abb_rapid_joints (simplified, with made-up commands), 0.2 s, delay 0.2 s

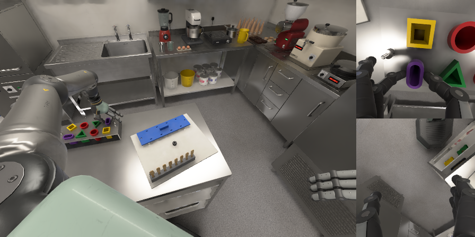R joints -17 129 29 136 -66 30 68, 378 -304 367, 0 0 -100, 0 100 0, 126, tips 0 -75 145, 23 74 147, 0 74 147, -23 74 147. L joints 82 60 -122 39 -61 28 24, 473 693 85, 0 -4 -100, -62 78 -3, 30, tips 0 23 144, 23 -78 145, 0 -24 146, -23 -86 142. Torso joints 925. Base. Head 25 47. Camera 126 35 751, 61 29 -74, 43 -90 0
T_ROB_R: MoveAbsJ [-17.0,129.1,29.1,135.5,-65.7,29.8,68.1], v10, fine, tool0;
T_ROB_R: g_MoveTo 126.1;
T_ROB_R: Set_thumb [0.0,-75.3,145.1];
T_ROB_R: Set_index [23.0,73.6,146.7];
T_ROB_R: Set_middle [0.0,73.6,146.7];
T_ROB_R: Set_ring [-23.0,73.6,146.7];
T_ROB_L: MoveAbsJ [82.4,60.3,-121.5,38.6,-61.5,28.2,24.4], v10, fine, tool0;
T_ROB_L: g_MoveTo 29.5;
T_ROB_L: Set_thumb [0.0,23.1,144.0];
T_ROB_L: Set_index [23.0,-78.3,145.1];
T_ROB_L: Set_middle [0.0,-24.1,146.3];
T_ROB_L: Set_ring [-23.0,-86.4,141.7];
Set_torso [924.5];
Set_base [0.0,0.0,0.0];
Set_head [25.4,47.2];

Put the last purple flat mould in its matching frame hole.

T_ROB_L: MoveAbsJ [83.6,61.0,-121.4,39.6,-62.4,27.6,24.1], v30, fine, tool0;
T_ROB_L: g_MoveTo 44.4;
T_ROB_L: Set_thumb [0.0,34.6,145.2];
T_ROB_L: Set_index [23.0,-99.3,131.7];
T_ROB_L: Set_middle [0.0,-28.5,146.7];
T_ROB_L: Set_ring [-23.0,-96.8,134.5];
Set_head [25.3,47.2];
